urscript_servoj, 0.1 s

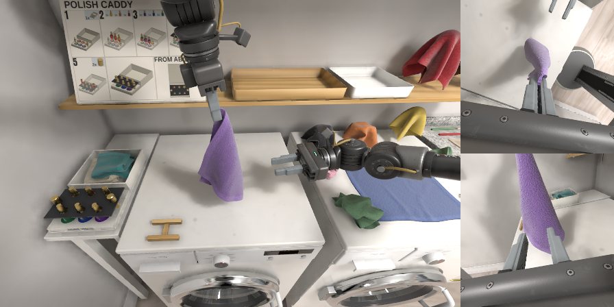R joints 88 55 -114 101 7 45 -107, 519 -160 163, -3 99 -15, 100 3 0, 32. L joints 140 2 -119 85 -54 51 -77, 516 8 340, 3 -15 -99, -98 -20 0, 3. Torso joints 703. Base. Head -3 41. Camera 134 -5 557, 75 -4 -66, -5 -100 0
servoj([1.5429, 0.9560, -1.9968, 1.7590, 0.1284, 0.7776, -1.8628]) # right
rq_move(180) # right
servoj([2.4437, 0.0323, -2.0807, 1.4833, -0.9494, 0.8877, -1.3476]) # left
rq_move(249) # left
set_torso([0.703])
set_base([0.000, 0.000, 0.0000])
set_head([-0.0520, 0.7204])

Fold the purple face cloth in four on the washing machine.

servoj([2.4428, 0.0239, -2.0876, 1.4574, -0.9614, 0.9051, -1.3341]) # left
rq_move(255) # left
set_head([-0.0506, 0.7195])
